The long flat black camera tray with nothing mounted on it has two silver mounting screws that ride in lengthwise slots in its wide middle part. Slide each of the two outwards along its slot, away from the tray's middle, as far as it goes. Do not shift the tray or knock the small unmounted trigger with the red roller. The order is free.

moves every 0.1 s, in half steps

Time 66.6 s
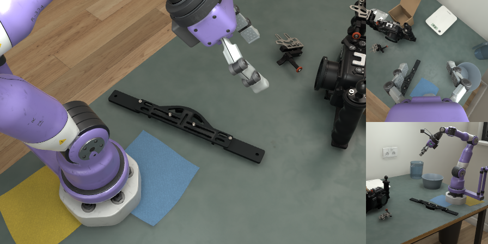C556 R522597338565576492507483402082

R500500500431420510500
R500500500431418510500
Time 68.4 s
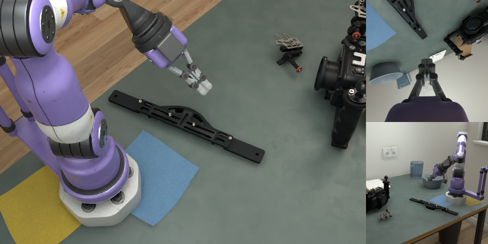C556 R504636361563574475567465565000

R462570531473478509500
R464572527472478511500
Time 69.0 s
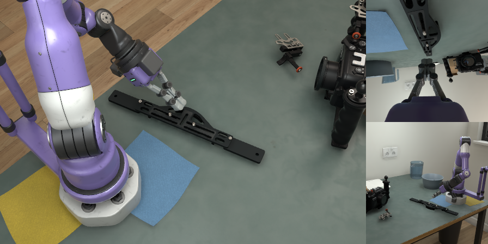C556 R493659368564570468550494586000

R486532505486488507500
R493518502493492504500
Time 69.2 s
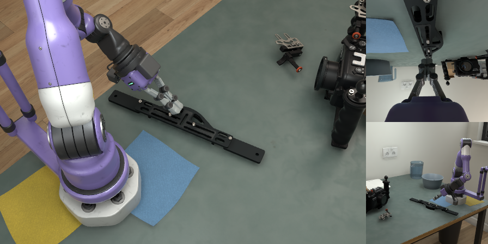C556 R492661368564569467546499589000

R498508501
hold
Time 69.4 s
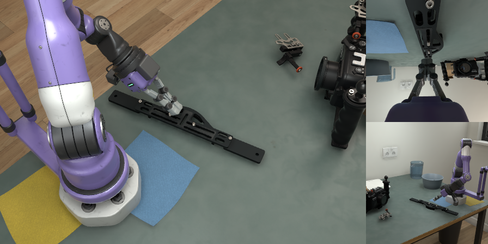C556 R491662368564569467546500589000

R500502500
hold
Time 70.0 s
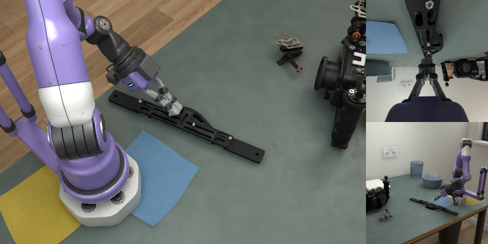C556 R491662368564570467546500589000

R498518501
R498524501
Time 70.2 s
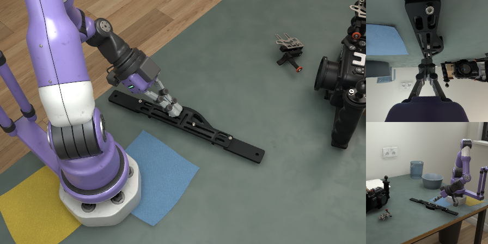C556 R491664368564570467546500589000

R495526503
R495520503
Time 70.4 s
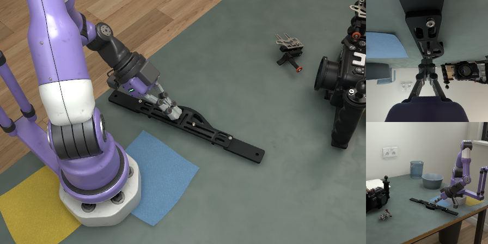C556 R491667369564570467546500589000

R495512503
R488506505
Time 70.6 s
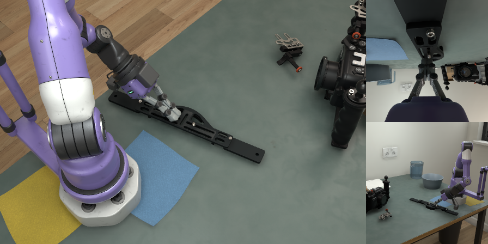C556 R490668369564570467546500589000

R483502510
R480500511
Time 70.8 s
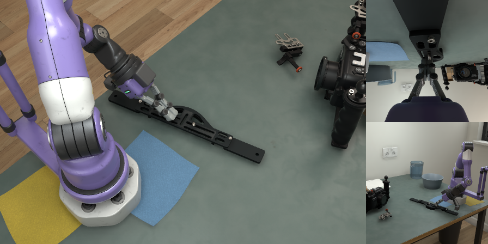C556 R488669370564570467546500589000

R478500511
R481500509
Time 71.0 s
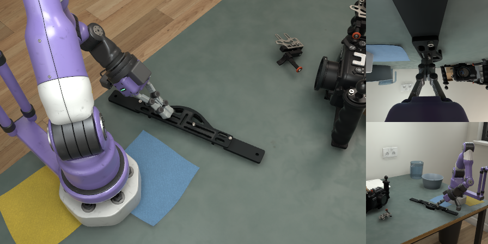C556 R486669371564570467546500589000

R483500508
R488502507
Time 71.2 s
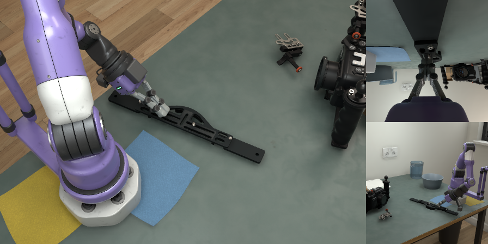C556 R484669372564570467546500589000

R490502506
hold
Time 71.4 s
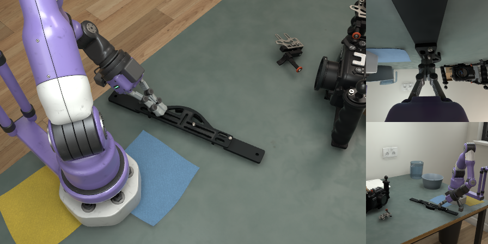C556 R483669373564570467546500589000

hold
hold
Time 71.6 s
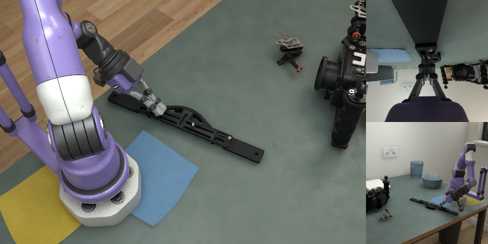C556 R483669373564570467546500589000

R514500493
R529500485
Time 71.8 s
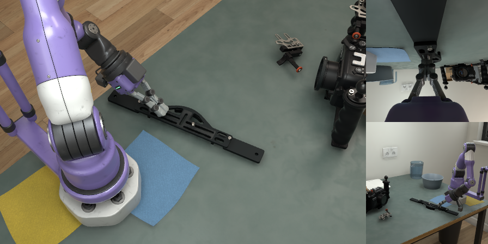C556 R485669372564570467546500589000

R541500478498500499500
R548500476
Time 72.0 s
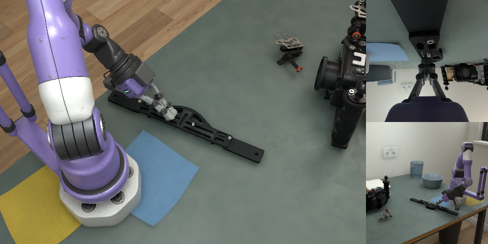C556 R490669369564569467546500589000

R548498476
R541498478
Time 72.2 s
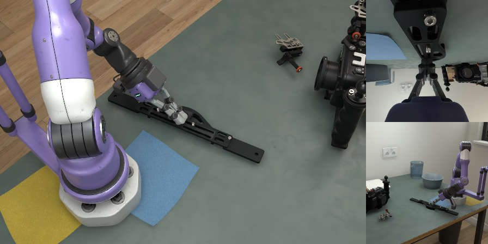C556 R495669367564570467546500589000

R534500482
R526500486
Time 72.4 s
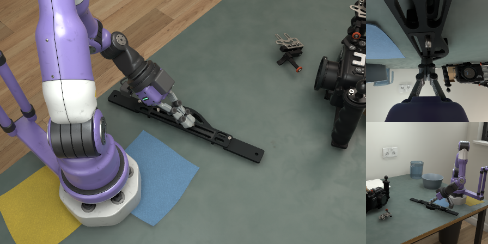C556 R498669365564570467546500589000

R522498487
R522498487
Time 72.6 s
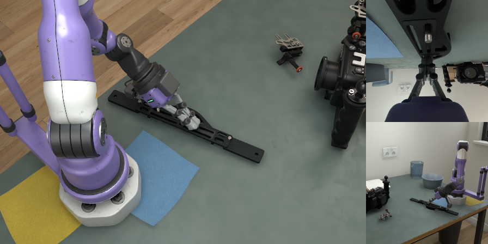C556 R501669364564570467546500589000

R522500489
R521500491
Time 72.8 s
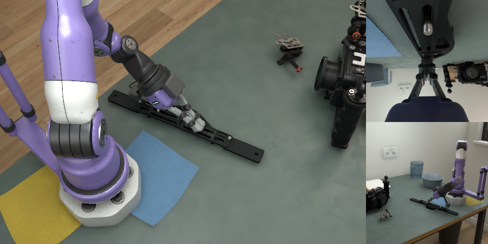C556 R503669363564569467546500589000

R517500492
R510500494
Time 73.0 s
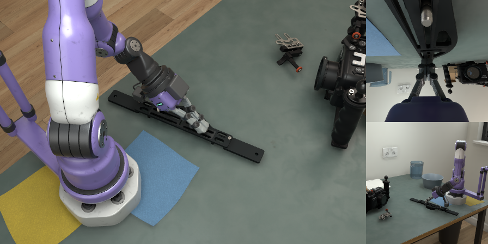C556 R505669362564569467546500589000

R505500497
hold
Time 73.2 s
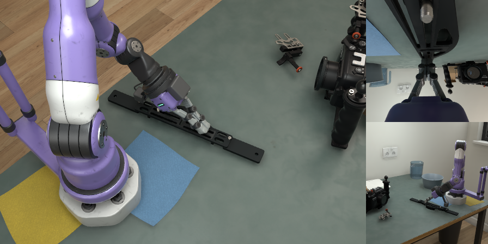C556 R505669361564569467546500589000

hold
hold
R502500499
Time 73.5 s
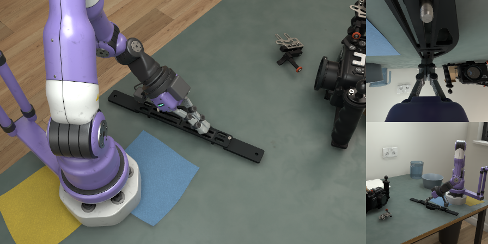C556 R505669361564569467546500589000

hold
R502500499
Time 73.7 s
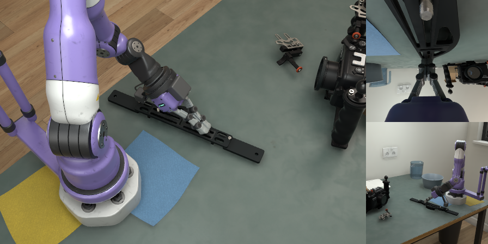C556 R506669361564569467546500589000

R502500499
hold
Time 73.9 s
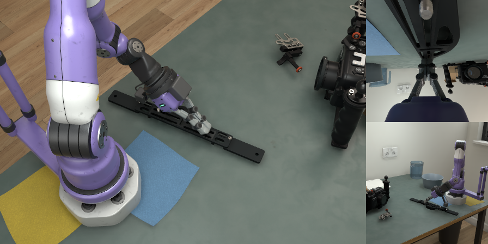C556 R506669361564569467546500589000

hold
R496494501
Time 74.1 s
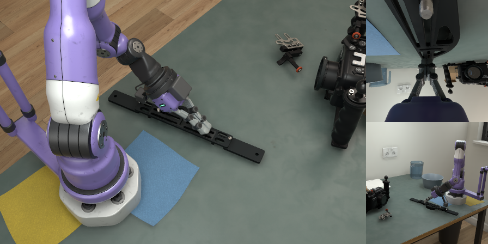C556 R506669361564569467546500589000

R490486506
R483470510
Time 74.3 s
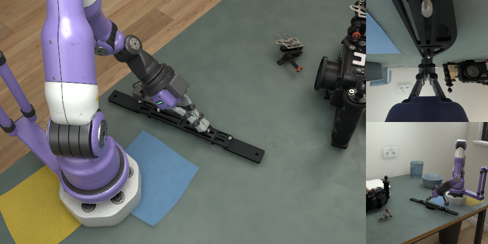C556 R504666362564569467546500589000

R478452513500500500540
R474436514500500500540
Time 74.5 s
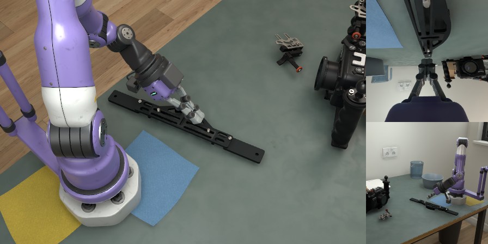C556 R502660363564569467545500589000

R471430515500500500540
R474432514500500500540
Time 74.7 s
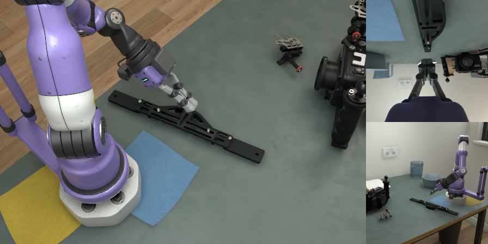C556 R498652365564570468545500589000

R478440511500500500540
R486456507500500500540
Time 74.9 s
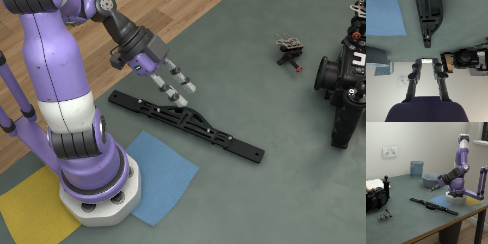C556 R496646366564570468545500589036

R493474504498502499540
R498488501498502499538
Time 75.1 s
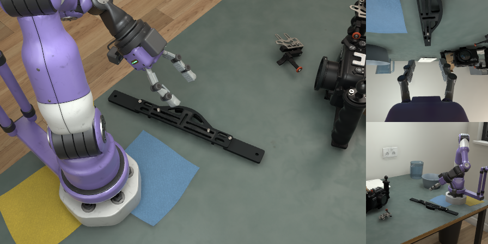C556 R495644366564570467546500589063

hold
R500500500
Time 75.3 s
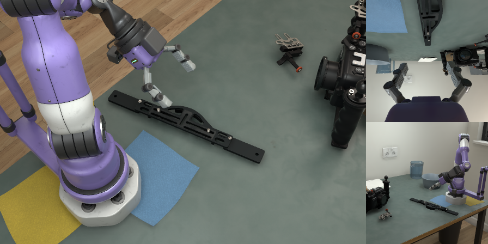C556 R495644366564570467546500589082

hold
hold
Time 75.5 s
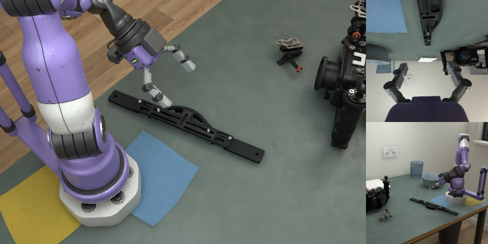C556 R495644366564570467546500589082

hold
hold
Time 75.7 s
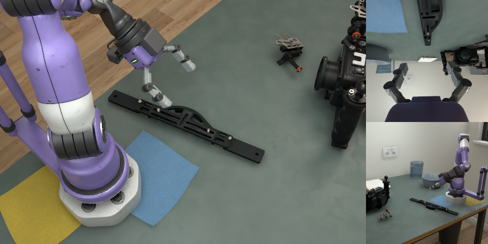C556 R495644366564570467546500589082

hold
hold
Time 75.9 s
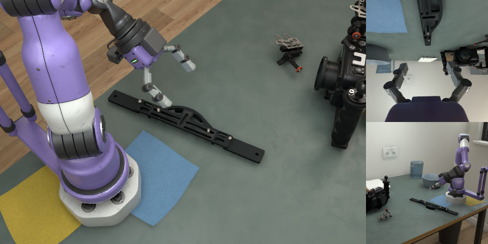C556 R495644366564570467546500589082

done
